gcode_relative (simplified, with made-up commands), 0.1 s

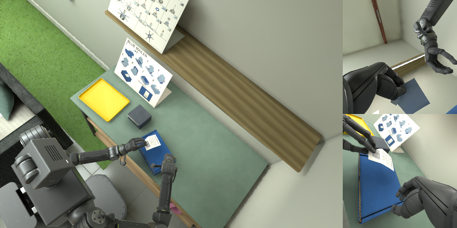R 518 -159 157, -13 -2 -99, 83 55 -12, 20, tips 13 23 104, 18 56 105, 3 55 105, -10 56 102, -23 57 92. L 491 -4 170, 91 -37 -20, -18 7 -98, 0, tips 13 -33 104, 18 -41 105, 4 -42 105, -10 -37 101, -23 -40 92. Base. Camera 213 -323 1505, 36 25 -90, 76 -64 12

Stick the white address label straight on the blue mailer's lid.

T1 G91 G1 X0.0 Y0.0 Z0.0 A0.0 B0.0 C0.0 S19.9
T2 G91 G1 X3.9 Y-7.6 Z-6.1 A0.0 B0.0 C0.0 S0.1
